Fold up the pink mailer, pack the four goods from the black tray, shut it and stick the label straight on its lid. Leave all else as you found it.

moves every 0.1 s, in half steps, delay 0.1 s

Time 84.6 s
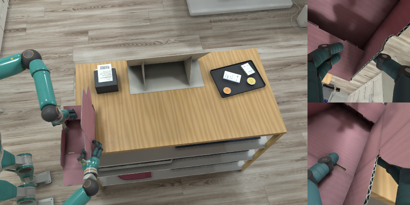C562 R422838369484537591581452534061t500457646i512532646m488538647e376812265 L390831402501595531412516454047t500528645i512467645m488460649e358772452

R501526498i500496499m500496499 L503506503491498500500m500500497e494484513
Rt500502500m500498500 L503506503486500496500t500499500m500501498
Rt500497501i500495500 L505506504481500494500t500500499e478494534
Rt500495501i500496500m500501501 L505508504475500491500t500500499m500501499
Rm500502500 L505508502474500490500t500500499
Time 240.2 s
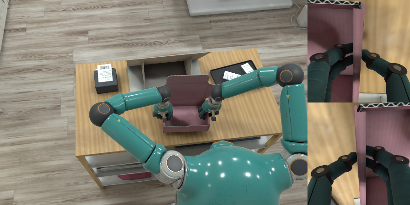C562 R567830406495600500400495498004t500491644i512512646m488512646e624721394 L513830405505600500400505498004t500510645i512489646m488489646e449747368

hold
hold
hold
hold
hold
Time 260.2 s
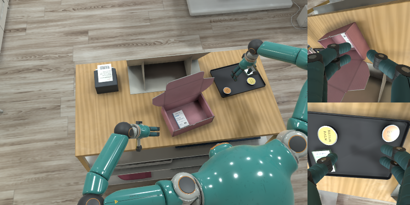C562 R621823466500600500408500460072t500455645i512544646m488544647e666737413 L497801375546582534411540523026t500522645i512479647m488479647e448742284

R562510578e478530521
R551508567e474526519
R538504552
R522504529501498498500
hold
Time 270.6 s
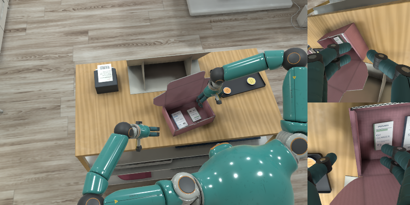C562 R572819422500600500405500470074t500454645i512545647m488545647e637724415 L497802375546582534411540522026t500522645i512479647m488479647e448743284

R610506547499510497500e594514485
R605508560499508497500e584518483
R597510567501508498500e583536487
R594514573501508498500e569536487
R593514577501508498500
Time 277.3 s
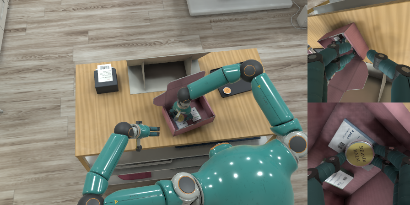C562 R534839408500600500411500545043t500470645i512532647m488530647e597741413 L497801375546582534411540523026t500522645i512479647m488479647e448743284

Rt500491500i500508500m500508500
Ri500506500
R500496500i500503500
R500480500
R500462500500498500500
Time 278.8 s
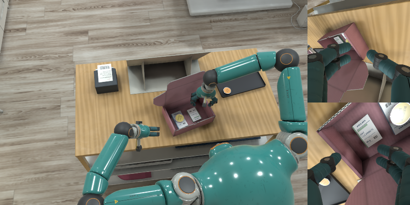C562 R564819419500600501401500516060t500461645i512538647m488538647e628728416 L497802375546582534411540523026t500522645i512479647m488479647e448742284

R609500540501472498500e604508492
R608502544500472500500e601508484
R598506555498472499500e588516485
R585514569499472497500e567520488
R567522580501474498500
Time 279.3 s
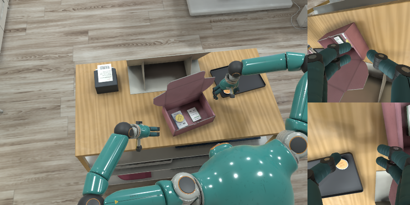C562 R592820432499600500401499489060t500461645i512538647m488538647e656731414 L497801374546582534411540523026t500522645i512479647m488479647e448743284

R548526585501478498500
R533524574501484498500
R523516556501486498500
R513508530
R505502509
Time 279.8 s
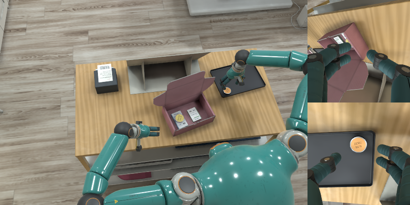C562 R603825451500600500404500472060t500461645i512538647m488538647e662738415 L497801375546582534411540523026t500522645i512479647m488479647e448742284

hold
R500500500
R502506501
R506530505
R512554508e496522509
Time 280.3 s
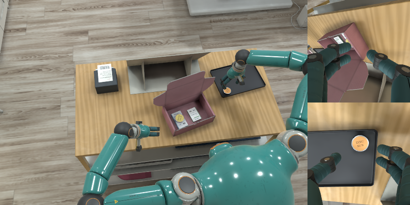C562 R603826451500600500404500472060t500461645i512538647m488538647e662738415 L497801375546582534411540523026t500522645i512479647m488479647e448742284

R508562506e491524511
R502554501e489520510
R500540500e492516507
R503528499e496510505
R504516502
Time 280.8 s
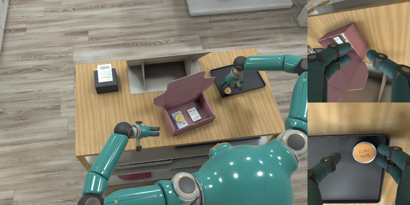C562 R605840452500600500404500472060t500461645i512538647m488538647e659744418 L497802375546582534411540522026t500522645i512479647m488479647e448742284

R504514502
R504508502
hold
hold
Rt500504500i500496500m500496500
Rt500505500i500495500m500495500
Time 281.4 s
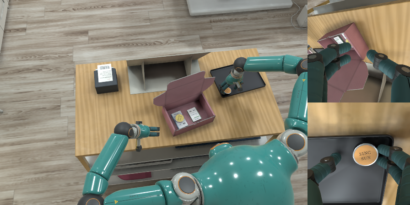C562 R605842452500600500404500472060t500461645i512538646m488538647e659745418 L497801375546582534411540523026t500522645i512479647m488479647e448742284

Rt500505500
Rt500505500i500495500m500495500
Rt500505500i500495500m500495500
Rt500505500i500495500m500495500
Rt500505500i500495500m500495500
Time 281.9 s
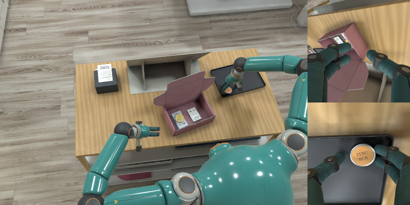C562 R605842452500600500404500472047t500469645i512533647m488533647e659745418 L497801375546582534411540523026t500522645i512479647m488479647e448743284

Rt500505500i500495500m500495500
Rt500505500i500495500m500495500
Rt500505500i500495500m500495500
Rt500501500i500495500m500495500
Rt500503499i500498499m500498499
Rt500508497i500494498m500494498
Rt500514496i500491498m500491498
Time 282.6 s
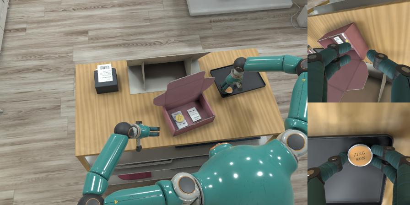C562 R605842452500600500404500472036t500474646i512528646m488528647e659745418 L497801375546582534411540523026t500522645i512479647m488479647e448743284

Rt500514496m500490498
Ri500490498
hold
Rm500489498
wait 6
R501480498
R501456498
R495436496500502500500
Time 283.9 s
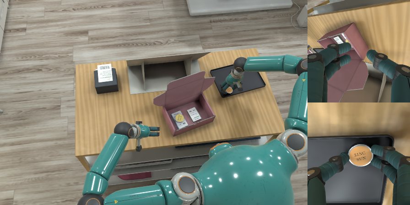C562 R605841452500600500404500472034t500476645i512528646m488527647e660745418 L497802375546582534411540522026t500522645i512479647m488479647e448743284

R488430482
R473434457500502500500e507462485
R460444434500504500500e497462488
R444456416500504500500e484464493 Le499498502
R431466410499504502500e468468499 L503502503498498499500
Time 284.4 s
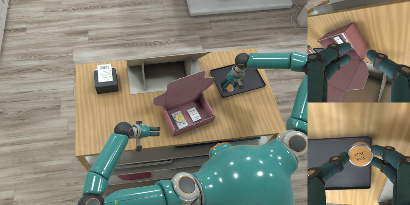C562 R600824443500600501403500474034t500476645i512528646m488527647e662736414 L497801375546582534411540523026t500522645i512479647m488479647e448742284

R416480419498504499500e439474510 L516512518490490507500
R400484435500504500500e414482516 L531518538481482513500
R389494450499504502500e399488516 L547526556474474519500e489500629
R387502458497504501500e391496515 L556532567468466523500
R393506461e394498507 L562534576464462526500
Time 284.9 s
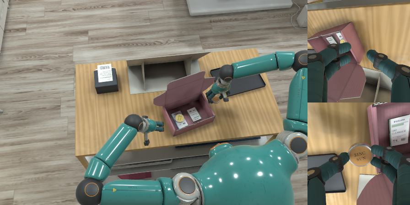C562 R576818423500600501403500478034t500476645i512528646m488527647e644729417 L503806382535589528406535507026t500522645i512479647m488479647e446743301

R403516463499502502500 L568542579464458528500
R428538474 L564556572467462525500
R456560485501502503500 L553572559473470521500e576518639
R482570492 L531586534484482512500e551530586
R495564498500500500500 L510586511494492504500e521538540
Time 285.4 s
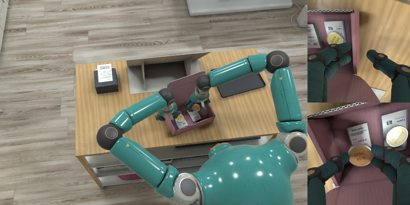C562 R554826415500600500402500480034t500476645i512528646m488527647e620734418 L519820400507600505406508467026t500522645i512479647m488479647e460745348

R501554498 L499576497
R500538500 L499558497502500501500
R500522500 L501532498
L503512499500500500500
hold
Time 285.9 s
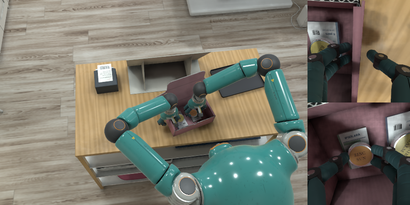C562 R553839415500600500402500480034t500476645i512528646m488527647e616741420 L520837401504600502407505464026t500522645i512479647m488479647e463754355

L500500500
hold
hold
R500502500t500507498i500494499m500494499
Rt500501500i500499500m500499500
R500504500t500499500i500501500m500501500
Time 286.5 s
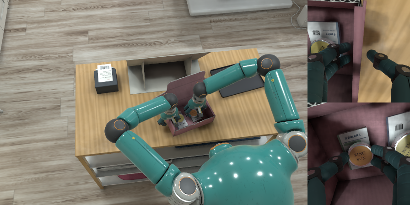C562 R553839415500600500402500480035t500476645i512528646m488527647e616741420 L520837401505600502407505464026t500522645i512479647m488479647e463754355

Rt500497500i500503500m500503500
Rt500497500i500504500m500504500
hold
Rt500496500i500501500m500501500
R500496500i500499500
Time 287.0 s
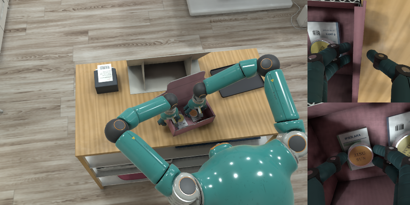C562 R553840415500600500402500480042t500472646i512532647m488531647e616741420 L520837401505600502407505464026t500522645i512479647m488479647e463754355

R500480500t500497500
R500464500499498502500
R500452500499496502500e514472493
R502444501499494502500e517464490
R509434504499492502500
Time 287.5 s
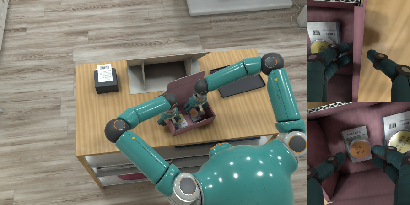C562 R553831415499600500402499478045t500469646i512531647m488531647e618738419 L520837402505600502407505464026t500522645i512479647m488479647e463754355

R521438507499492502500
R547460517498488504500
R571484523498484504500
R573498524498486504500
R559502520499488502500e561498496
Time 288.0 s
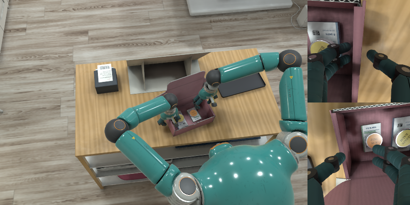C562 R565820419496600499406496467045t500469646i512531647m488531647e633732418 L520837401505600502407505464026t500522645i512479647m488479647e464754355

R533502510e530496496
L498500499
hold
R497500501500500500500
R500504500t500504500i500496500m500495500 Lt500496501i500505500m500505500
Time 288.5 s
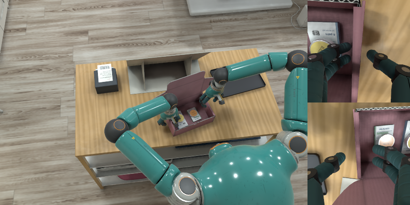C562 R570821421495600498407495463045t500469646i512531647m488531647e641732418 L520837401505600502407505464026t500522645i512479647m488479647e463754355

R502524501t500505500i500495500 Lt500496501i500506500m500506500
R502548501t500505500i500495500m500494500 Lt500495500m500506500
R501560503t500505500i500495500m500494500 Lt500494500i500506500m500506500
R501560503t500505500i500495500m500494500 Lt500494500i500506500m500506500
R500550500t500505500i500495500m500494500e485522509 Lt500494500i500506500m500506500
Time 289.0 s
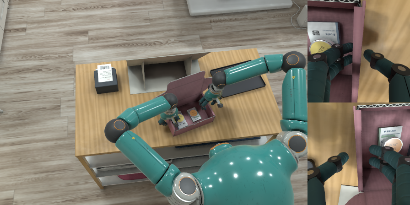C562 R571831421495600498407495464032t500475646i512525646m488524647e640736420 L520837401505600502407505464013t500516646i512486647m488486647e463754355

R500534500t500505500i500495500m500494500e487514505 Lt500494499i500501499m500501499
R500518500500498500500t500505500i500495500m500494500 Lt500498499i500502499m500502499
Rt500505500i500495500m500494500 Lt500490495i500508496m500509496
Rt500505500i500495500m500494500 Lt500483491i500516493m500516493
Rt500505500i500495500m500494500 Lt500478488i500520491m500520491
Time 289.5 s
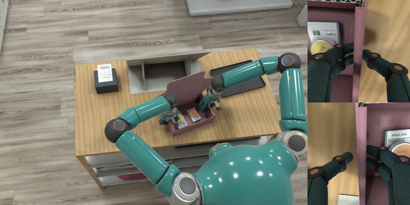C562 R571837421495600498407495463017t500482646i512518647m488516647e637740421 L520837401505600502407505464005t500511645i512489646m488489647e463754355

Rt500505500i500495500m500497500
Rt500505500i500495500m500499499 Li500518492m500518492
Rt500505500i500499500m500500499
Rt500505500i500500499
Rt500501499i500498499m500498499
Rt500508496i500490497m500491497
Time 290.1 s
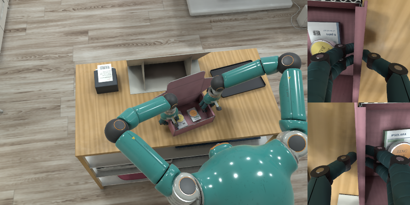C562 R571837421495600498407495463008t500489646i512515647m488515647e637740421 L520837401505600502407505464004t500511645i512490646m488490646e463754355

Rt500515492i500483494m500484494
Rt500521488i500480491m500480491
Rm500482492
Ri500482492
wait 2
R500492500 L500492500
R500486500 L500486500
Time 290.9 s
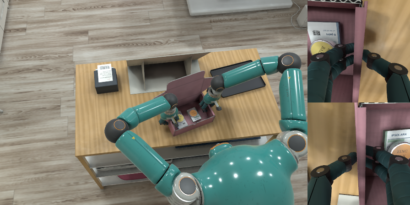C562 R571837421495600498407495463003t500491644i512512646m488512646e637740421 L520837401505600502407505464004t500511645i512490646m488490646e463754355

R500478500 L500478500
R501476498 L500476500
R500476500 L500476500
R502480501 L500478500
R500486500
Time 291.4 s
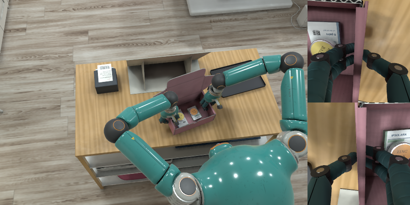C562 R571832421495600498407495463003t500491644i512512646m488512646e639738420 L520832401505600502407505464004t500511645i512490646m488490646e463751354

L498496499
R500500500
hold
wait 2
B499502498
B499504497
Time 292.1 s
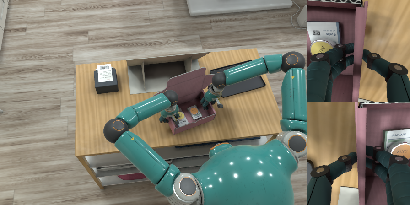C562 R571830421495600498407495463003t500491644i512512646m488512646e639737420 L520830401505600502407505464004t500511645i512490646m488490646e463751353

B498506496
B498507495
B497508494
B497510493
B496512491
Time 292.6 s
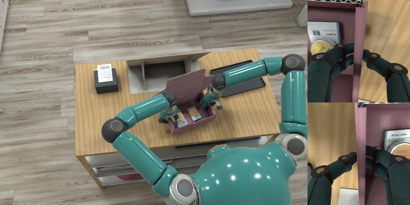C562 R570831419495600498407495465003t500491644i512512646m488512646e639737417 L519831400505600502406505465004t500511645i512490646m488490646e461751353

B496513490
B495514489
B495515488
B494517487
B494519486
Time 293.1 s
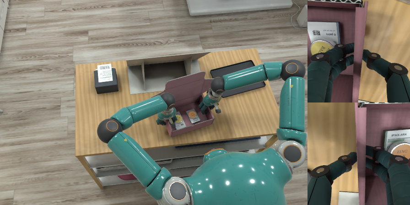C562 R568831414495600498405495468003t500491644i512512646m488512646e637737410 L517830398505600501405505469004t500511645i512490646m488490646e457751353

B494520485
B493521484
B493522483
B492524482
B492525481
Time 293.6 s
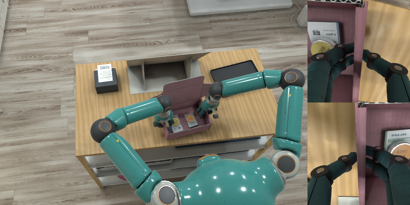C562 R565831408495600499404495474003t500491644i512512646m488512646e634737400 L513830394505600501403505475004t500511645i512490646m488490646e451751353

B492527480
B491528480
B491529479
B491529478
B490531476
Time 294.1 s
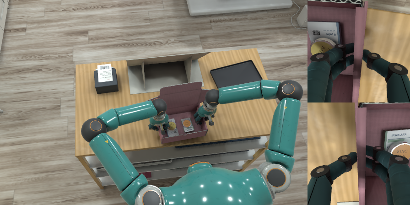C562 R560830399495600499402495482003t500491644i512512646m488512646e628737386 L507830390505600501402505483004t500511645i512490646m488490646e442751354

B490532476
B490533475
B489534475
B489535474
B489535473
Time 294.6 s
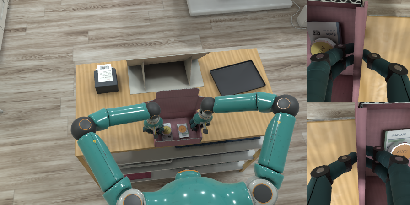C562 R554831389495600499401495491003t500491644i512512646m488512646e621737370 L500831385505600500400505492004t500511645i512490646m488490646e433751355

B489536473
B489537472
B488538472
B488538471
B488539471
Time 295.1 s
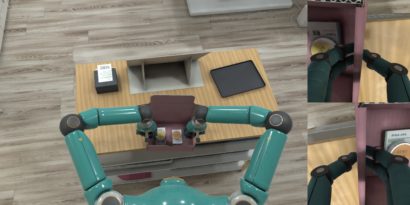C562 R546831379495600500400495502003t500491644i512512646m488512646e610737354 L492831381505600500400505503004t500511645i512490646m488490646e422751358

B488539470
B488540470
B488540470
B487541470
B487541469
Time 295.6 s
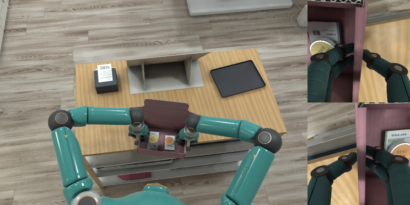C562 R536830370495600501401495513003t500491644i512512646m488512646e597737337 L483830377505600499401505514004t500511645i512490646m488490646e410751363

B487541469
B488541469
B488541469
B487542469
B487542469
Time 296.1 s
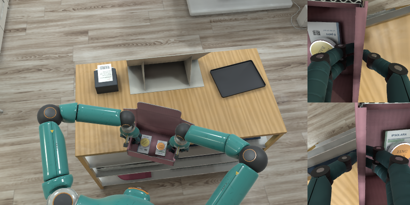C562 R525831361495600501403495525003t500491644i512512646m488512646e582737321 L473831375505600499403505526004t500511645i512490646m488490646e399751369

B487542469
B487541469
B487541469
B488541469
Lm500519491 B488541469
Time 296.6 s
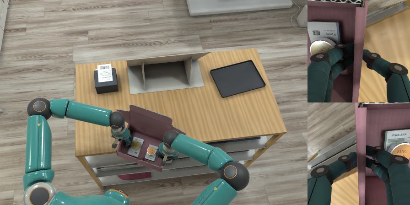C562 R512831353495600502407495536003t500491644i512512646m488512646e564737307 L462830373505600498407505537004t500511645i512490646m488490646e388751376

B488540470
B488540470
B488539470
B488539471
B488538472
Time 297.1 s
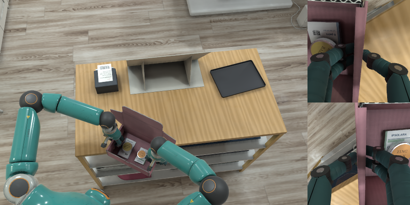C562 R500830347495600502412495546003t500491644i512512646m488512646e546737295 L452830373505600497412505547004t500511645i512490646m488490646e379751384

B488538472
B488537472
B489536472
B489535473
B489535474
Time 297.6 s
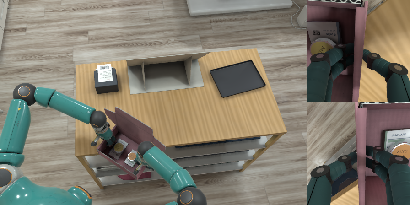C562 R487830343496600503417495556003t500491644i512512646m488512646e527737287 L443830374504600497418505556004t500511645i512490646m488490646e372751393

B489534475
B490533475
B490532476
B490531477
B491529478
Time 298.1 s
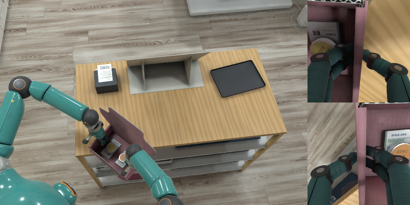C562 R476831341496600503423495563003t500491644i512512646m488512646e510737280 L434831375504600497423505564004t500511645i512490646m488490646e365751401

B491528478
B491528479
B492527480
B492525481
B492524482
